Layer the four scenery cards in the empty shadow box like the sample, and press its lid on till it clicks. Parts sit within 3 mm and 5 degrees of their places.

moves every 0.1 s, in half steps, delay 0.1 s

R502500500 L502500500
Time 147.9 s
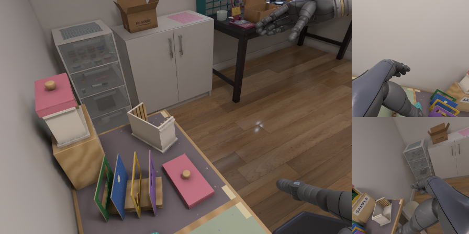C539 R561552395420551467462501593096t515488623i521606624m504606625r487607622l472604602e675566360 L519560277434550556569513571096t515512623i521394624m504394625r487393622l472396602e642569284

B501499504
B503496513
B505493526
R500500502 B508490538
B511487549
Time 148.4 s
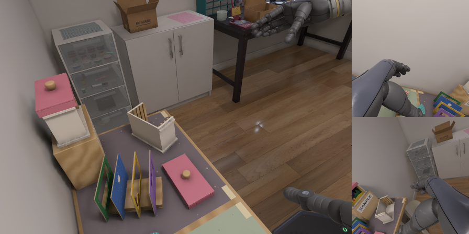C539 R555552392423551461456501590096t515488623i521606624m504606625r487607622l472604602e671566365 L522560271430550551564513576096t515512623i521394624m504394625r487393622l472396602e643569287

L500498502 B513484559
B514482567
B515480572
B516480574
B517480575
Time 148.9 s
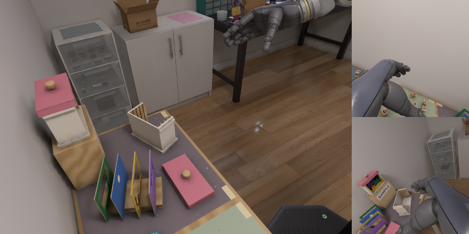C539 R535552378435551443434501575096t515488623i521606624m504606625r487607622l472604602e654567382 L533560253419550531543513589096t515512623i521394624m504394625r487393622l472396602e646569299

B517481574
B516481570
B514483564
B512485556
B509488546
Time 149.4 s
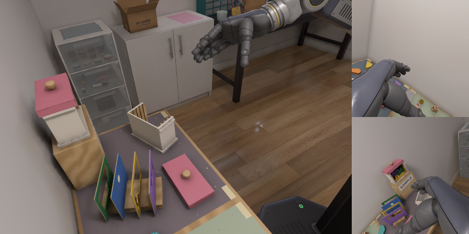C539 R518553360452551428417501556096t515488623i521606624m504606625r487607622l472604602e632567393 L547560238414550510519513597096t515512623i521394624m504394625r487393622l472396602e646569311

B507491535
B505494523
hold
hold
hold
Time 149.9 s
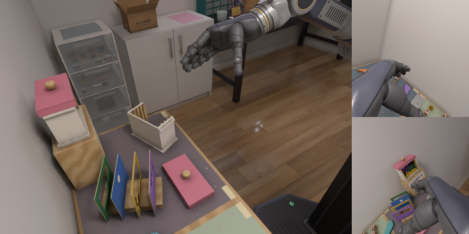C539 R514553354457551425414501550096t515488623i521606624m504606625r487607622l472604602e626567395 L553560234414550504512513598096t515512623i521394624m504394625r487393622l472396602e646569314

hold
L502500500
hold
hold
hold
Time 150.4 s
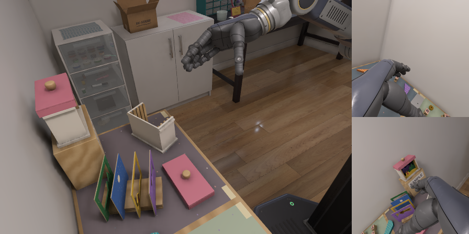C539 R514553354457551425414501550096t515488623i521606624m504606625r487607622l472604602e626567395 L553560234414550504512513598096t515512623i521394624m504394625r487393622l472396602e646569314

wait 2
Ri501500500r500494501l500499500
Ri502500500m501500500r500467498l502482507
Rm502500500r502439474l505451500
Rm502500500r502447453l507439474
Ri501500500r504473453l505459452
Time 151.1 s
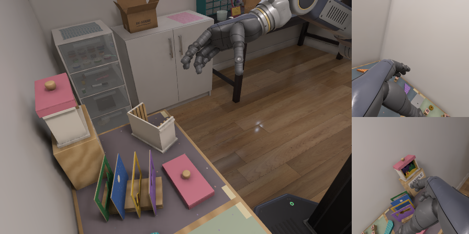C539 R514553354457551425414501550096t515488623i523605624m505606625r487553606l474565607e626567395 L553560234414550504512513598096t515512623i521394624m504394625r487393622l472396602e646569314

Rr502494475l503487463
Rr500499492l500500483
Rr500500495l500501494
R499502498502498500500t500507501i500489501m500492500
R489510493506496500500t500512501i500485501m500488500
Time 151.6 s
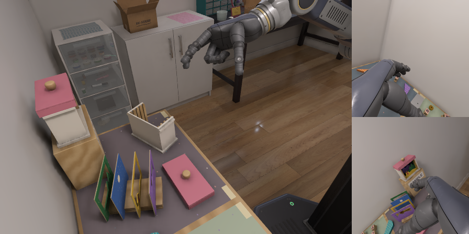C539 R514553353457551425413501550096t515488623i524605625m506606625r490540568l478539560e625567395 L553560234414550504512513598096t515512623i521394624m504394625r487393622l472396602e646569314

R481518487512492501500t500513501i500487500m500488500
R474524481516490500500t500512500i500489500m500488500
R471528478519488499500t500513500i500488500m500488500
R469530476519488499500t500512500i500488500m500488500
R469530476518488501500t500512500i500488500m500488500
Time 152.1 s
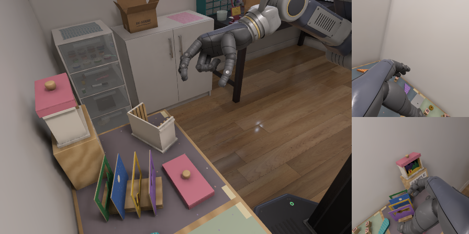C539 R508559349464561429409495542059t515509624i524581625m506585625r490540566l478539559e613572394 L553560234414550504512513598096t515512623i521394624m504394625r487393622l472396602e646569314

R469530477520486501500t500510500i500488500m500488500
R469528477520488501500t500509500i500490500m500488500
R469528477518488501500t500509500m500493500
R471530476519488499500t500505500i500497500m500495500
R471530476519488499500t500504500m500497500
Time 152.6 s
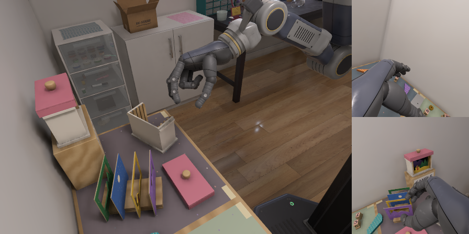C539 R499568342472573438405488529028t515524625i524566625m506568625r490540566l478539559e600575392 L553560234414550504512513598096t515512623i521394624m504394625r487393622l472396602e646569314

R471530476520488501500t500501500i500499500m500499500
R469530477520488501500t501507499i500496499m500496499r500501498l501500499
R469528477518486501500t500502500i500499500m500499500r500501500l501500500
R471528476518486501500i500501500
R471530476520488501500l500500501
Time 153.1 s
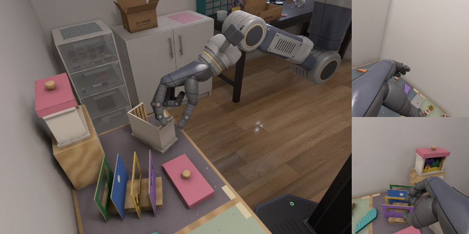C539 R491577336479584449402485515020t515529624i524563625m506565625r490540566l479539559e589576389 L553560234414550504512513598096t515512623i521394624m504394625r487393622l472396602e646569314

R471530476520488501500
R469528476518488501500
R469528476518488501500
R471530476518488501500
R473532477518488501500
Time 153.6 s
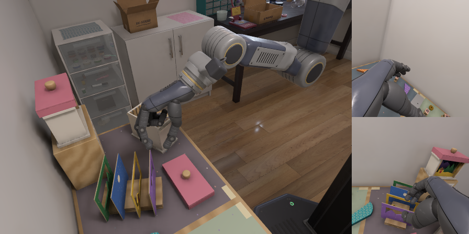C539 R482586330484592464401483500022t515528625i524565625m506565625r490541566l479539560e577575385 L553560234414550504512513598096t515512623i521394624m504394625r487393622l472396602e646569315

R480532482515490500500
R488532491508496500500
R497524497
R502510500
hold
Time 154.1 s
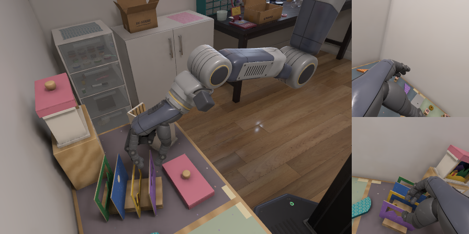C539 R478594326486595471402484493022t515528625i524565625m506565625r490541566l479539560e574574384 L553560234414550504512513598096t515512623i521394624m504394625r487393622l472396602e646569315

hold
hold
R502498500500498500500
R502500500t500504500i500497500m500496500
R500512502500500500500t500506500i500495500m500495500
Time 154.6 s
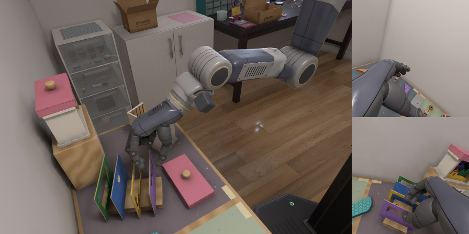C539 R478594326486595471402483492020t515529625i524564625m506564625r490541566l479539560e574574384 L553560234414550504512513598096t515512623i521394624m504394625r487393622l472396602e646569315

R498526501i500495500m500495500
R500532500t500505500i500495500m500495500
R500528500t500505500i500495500m500495500
R502516500t500505500i500495500m500495500
Rt500505500i500495500m500494500
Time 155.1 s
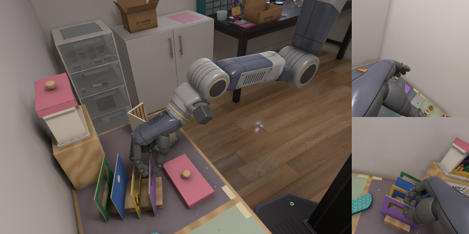C539 R477601326487595471402484492003t515538625i524556626m506556626r490541566l479539560e575574384 L553560234414550504512513598096t515512623i521394624m504394625r487393622l472396602e646569315

R502500500t500505500i500495500m500495500
Rt500503499i499498499m500499499
Rt501509496i499497498m500498497r500500498l500500498
R502498500t501514494i498495497m500495496r500500497
R502482500i499494498r500500497l501500497
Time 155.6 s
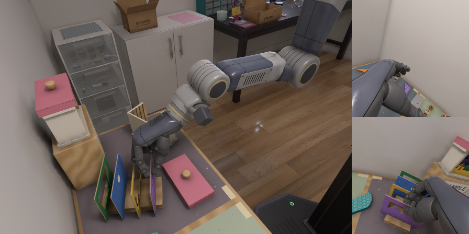C539 R477601326487595471402484492000t515541624i524554625m506554625r490541565l479539558e575574385 L553560234414550504512513598096t515512623i521394624m504394625r487393622l472396602e646569315

R501464502500498500500i499493497m499494497r500500497
R498448514500490500500r500500497l501501498
R497436528499482498500r500500497l500500498
R496426540497474495500i498494498r500500497l500500498
R493422550497466495500
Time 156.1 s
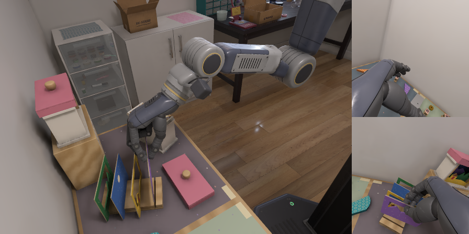C539 R477587331492595469403485480000t515541624i524554625m506554625r490540560l479539555e571573385 L553560234414550504512513598096t515512623i521394624m504394625r487393622l472396602e646569315

R490428563497464495500r500501497l500501498
R489440574498464493500
R490456588498464493500
R487470598497464495500r499501498l500501498
R488478604497464495500
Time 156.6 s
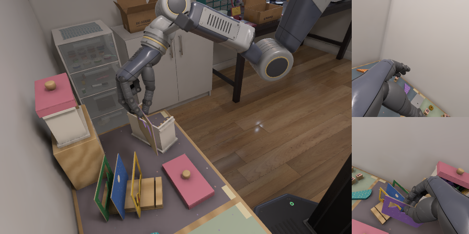C539 R474573353508594467414489450000t515541624i524554625m506554625r490542557l479541552e557568390 L553560234414550504512513598096t515512623i521394624m504394625r487393622l472396602e646569315

R487482606498464493500
R488484602498466493500
R488488594497470495500
R492504564499480498500
R498518532500488498500
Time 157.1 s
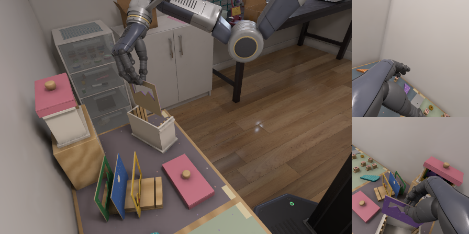C539 R471570378521592468431491428000t515541624i524554625m506554625r490542556l478541551e544558401 L553560234414550504512513598096t515512623i521394624m504394625r487393622l472396602e646569315

R503516511
hold
R502500499
hold
hold
hold
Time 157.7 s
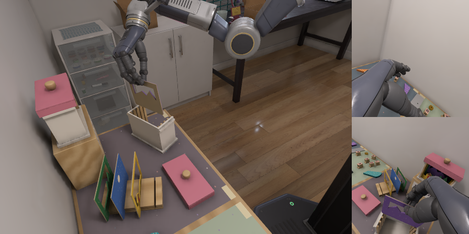C539 R471572380523592469433492426000t515541624i524554625m506554625r490542556l478541551e543558402 L553560234414550504512513598096t515512623i521394624m504394625r487393622l472396602e646569315

hold
R504496499
hold
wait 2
R498508500496498501500
R496518501492496500500
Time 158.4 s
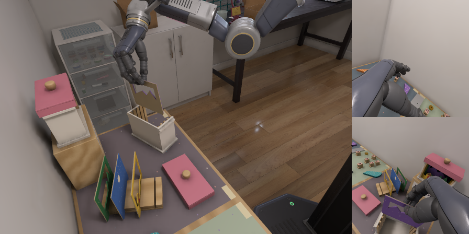C539 R471572379522592469433491426000t515541624i524554625m506554625r490542556l478541551e543558402 L553560234414550504512513598096t515512623i521394624m504394625r487393622l472396602e646569315

R498518501494496500500
R500514500
R502512500
R502512500
R502510500
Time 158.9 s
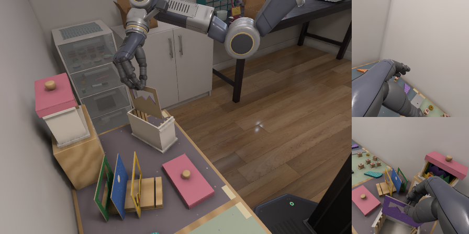C539 R470577380523591466435488425000t515541624i524554625m506554625r490542556l478541551e543558402 L553560234414550504512513598096t515512623i521394624m504394625r487393622l472396602e646569315

R500508502502500500500
R502508500503500503500
R505506497504500507500
R510506494506500508500
R510508492506500508500
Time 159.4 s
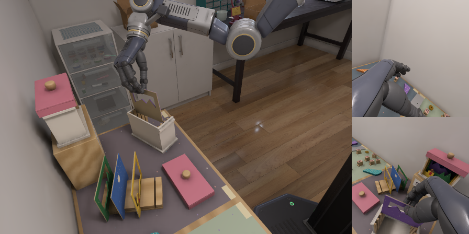C539 R470580380520593468435488425000t515541624i524554625m506554625r490542556l478541551e546560401 L553560234414550504512513598096t515512623i521394624m504394625r487393622l472396602e646569315

hold
hold
hold
R505510497503500503500
R510524494507498506500i498493497m500495498r500501500
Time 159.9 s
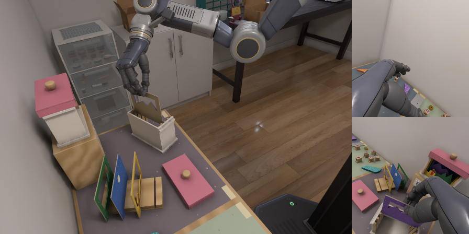C539 R471581379517594471435488425000t515541624i524554625m506554625r490542556l478541551e547561400 L553560234414550504512513598096t515512623i521394624m504394625r487393622l472396602e646569315

R510538494
R505548497501500502500
R502556499
R502558500
R502550500
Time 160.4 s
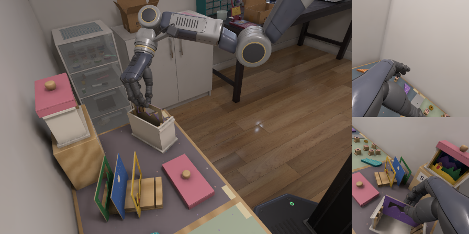C539 R472594378515595473436489424000t515541624i523554625m506554625r490543556l478541551e551564399 L553560234414550504512513598096t515512623i521394624m504394625r487393622l472396602e646569315

R502538500
R504520499
hold
hold
R502496499t501506498i500496499m500497499
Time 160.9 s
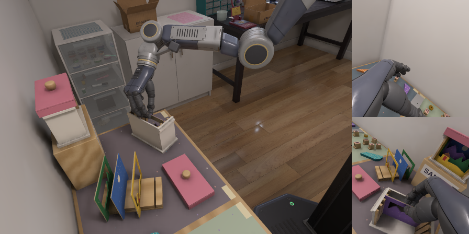C539 R472601378515595473436489424000t515541624i523554625m506554625r490543556l478541551e552565399 L553560234414550504512513598096t515512623i521394624m504394625r487393622l472396602e646569315

R500494500t501500500i500499500m500499500
R500490500t500499500i500501500m500501500
R502484499t500498500i500503500m500503500
R503472497t500497500i500504500m500504500
R502462490500504500500t500492500i500508500m500508500r500499502l500499501
